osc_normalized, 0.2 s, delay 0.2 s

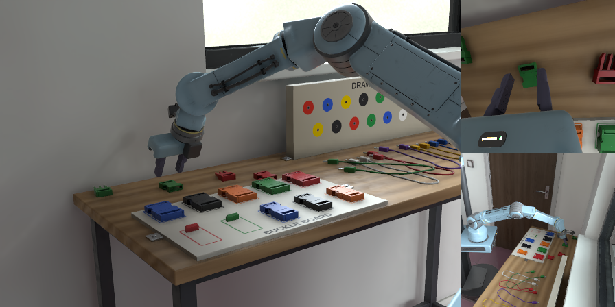R 800 -129 845, 46 -14 -88, -29 -96 0, 41. Base. Camera -1 738 1160, 58 -78 -24, -80 -60 -3

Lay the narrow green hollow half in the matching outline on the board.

[-0.002, -0.004, -0.003, 0.000, 0.000, 0.000, -0.14, 0.000, 0.000, 0.000]
